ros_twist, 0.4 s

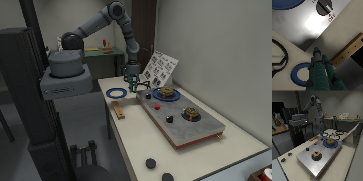R 448 186 104, 0 1 -100, -12 -99 -1, 26. Base. Camera 109 -728 588, 33 83 -45, 93 -37 1

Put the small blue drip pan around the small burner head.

twist: {linear: {x: -0.140, y: 0.143, z: -0.098}, angular: {x: -0.01, y: 0.00, z: 0.00}}
gripper: {position: 0.026}
cmd_vel: {linear: {x: 0.000, y: 0.000}, angular: {z: 0.000}}
